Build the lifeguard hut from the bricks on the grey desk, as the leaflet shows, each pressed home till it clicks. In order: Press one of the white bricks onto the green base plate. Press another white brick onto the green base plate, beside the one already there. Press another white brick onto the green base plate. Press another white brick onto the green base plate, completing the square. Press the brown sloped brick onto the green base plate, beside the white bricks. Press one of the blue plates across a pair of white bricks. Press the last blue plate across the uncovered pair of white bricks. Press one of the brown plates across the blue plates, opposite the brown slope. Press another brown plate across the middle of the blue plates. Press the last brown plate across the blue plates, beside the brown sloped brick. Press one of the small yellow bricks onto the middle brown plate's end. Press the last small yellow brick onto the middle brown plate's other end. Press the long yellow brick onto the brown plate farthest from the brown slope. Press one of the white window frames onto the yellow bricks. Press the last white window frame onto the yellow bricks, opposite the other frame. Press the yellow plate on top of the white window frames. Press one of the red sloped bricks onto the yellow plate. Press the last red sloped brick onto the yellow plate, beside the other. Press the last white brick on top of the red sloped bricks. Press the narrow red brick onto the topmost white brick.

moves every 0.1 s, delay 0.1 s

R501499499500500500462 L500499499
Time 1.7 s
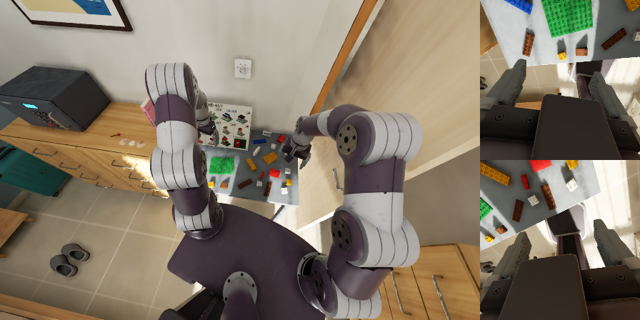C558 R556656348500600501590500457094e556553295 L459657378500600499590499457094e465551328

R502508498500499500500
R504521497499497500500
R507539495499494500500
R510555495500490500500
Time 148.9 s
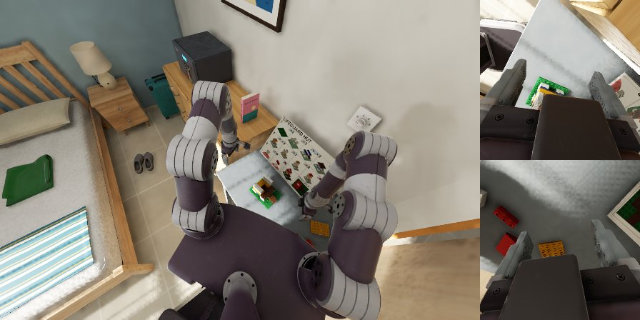C558 R582712306499600500524500597088e581584312 L487687374500600500551500586094e481568340

R552528464
R546525468500500499500
R536519475
R524513483
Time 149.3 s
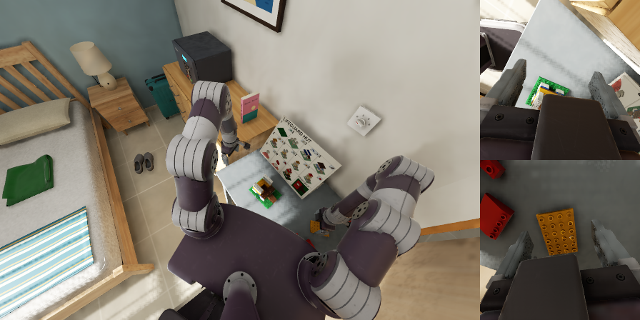C558 R603723293499600500523500597088e606596300 L487687374500600500551500586094e480568340

R512506490
R504502496
hold
hold
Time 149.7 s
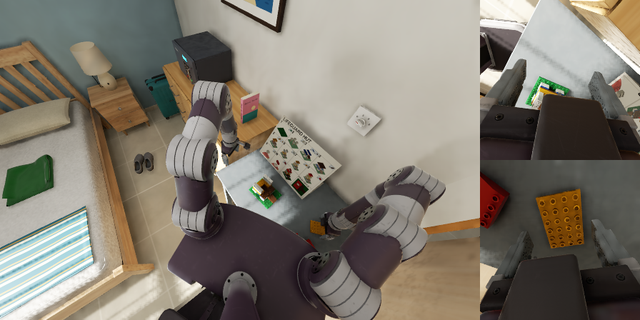C558 R608725289500600500523500597088e613599294 L487687374500600500551500586094e481568340

hold
hold
hold
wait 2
R499507502500501500492
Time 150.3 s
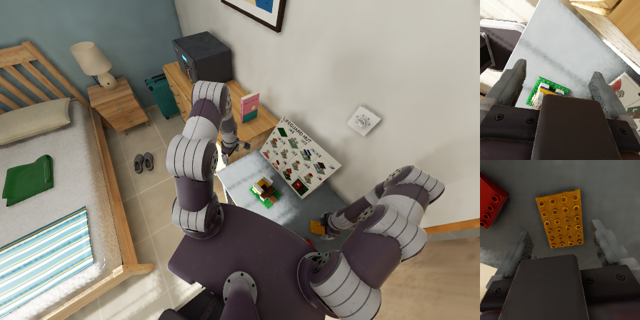C558 R608725289500600500524500597088e613599294 L487687374500600500551500586094e481568340

R500514503
R500516502
R500513500
R500508500
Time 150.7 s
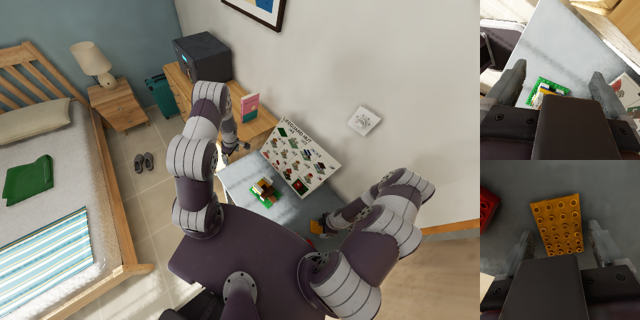C558 R608731290500600499524501597080e613604295 L487687374500600500551500586094e481568340

R499505499
hold
R499501499
hold
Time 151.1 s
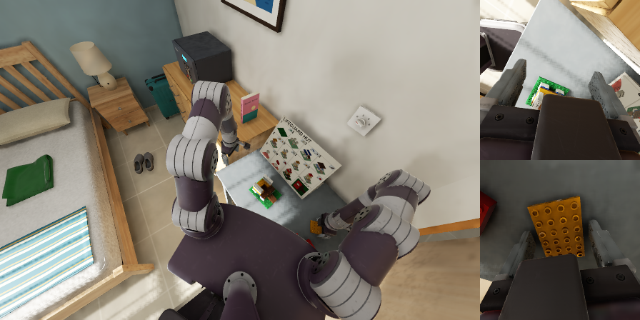C558 R608733290500600500524501597080e613607295 L487687374500600500551500586094e481568340

R500500499501500500473
hold
hold
hold
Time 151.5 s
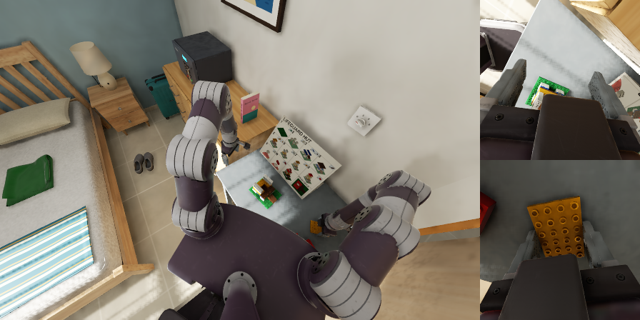C558 R608733290500600500524500597063e613607295 L487687374500600500551500586094e481568340

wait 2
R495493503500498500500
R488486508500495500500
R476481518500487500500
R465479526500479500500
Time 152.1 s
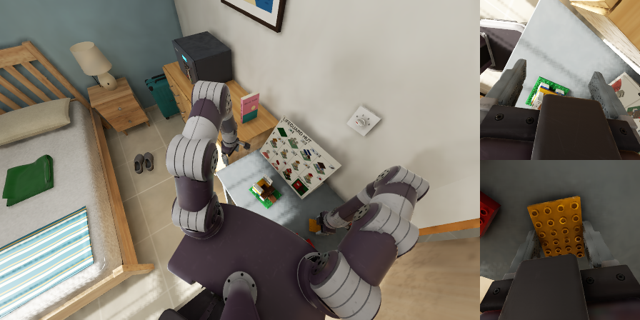C558 R604730293500600500519500598063e610605297 L487687374500600500551500586094e480568340

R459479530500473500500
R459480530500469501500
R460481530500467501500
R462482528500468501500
